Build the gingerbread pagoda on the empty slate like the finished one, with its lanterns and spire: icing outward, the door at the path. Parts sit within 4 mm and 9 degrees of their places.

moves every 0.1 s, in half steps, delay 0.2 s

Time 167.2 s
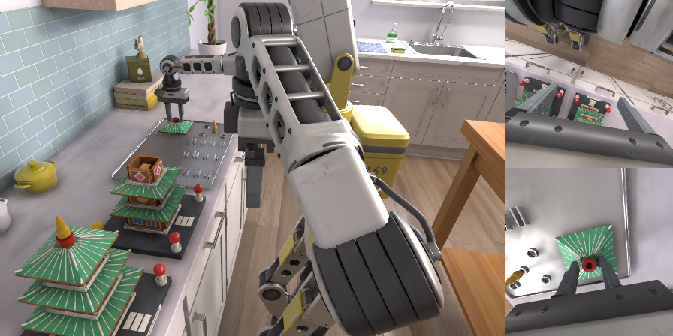C533 R426637546500600501401500516037e497577535 L498571354500600500497500400110e520550294

hold
hold
R500492498
R500478498
R501456488
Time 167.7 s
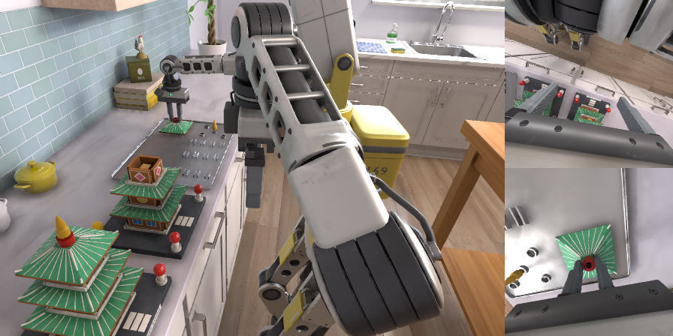C533 R426637547500600501401500516023e497577535 L498571354500600500497500400110e520550294

R502436467
R503428437
R507436407e508470502
R508444386e503470497
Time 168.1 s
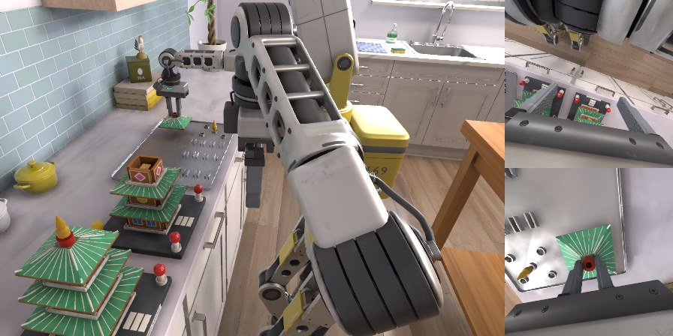C533 R427627542500600501401500516023e499572535 L498571354500600500497500400110e520550294

R508450378
R508452378
R510450379
R510450379
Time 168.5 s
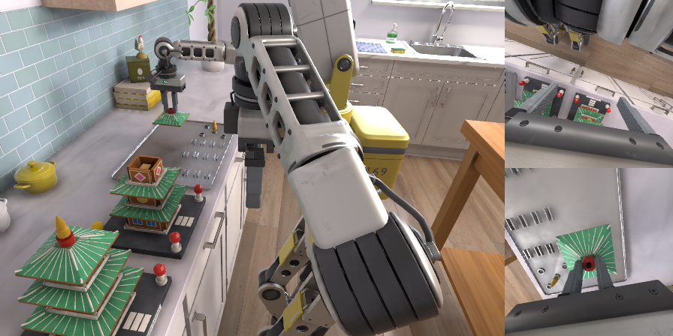C533 R428615517500600501401500516023e497567534 L498571354500600500497500400110e520551295

R508450378
R508452378
R507452380e462464453
R507450380
